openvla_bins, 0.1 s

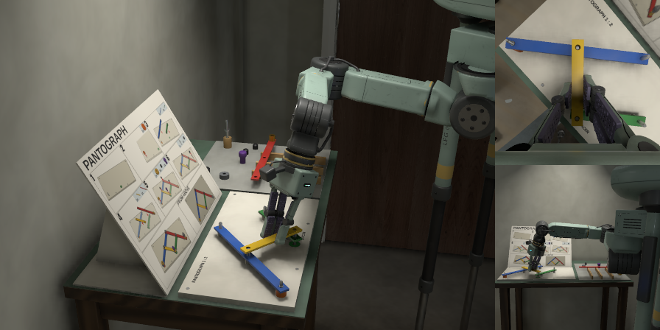R 59 138 1255, -27 94 22, -59 -34 73, 19. Base. Camera 706, 0 -91 -42

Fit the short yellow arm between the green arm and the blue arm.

128 130 129 128 128 128 0 128 128 128
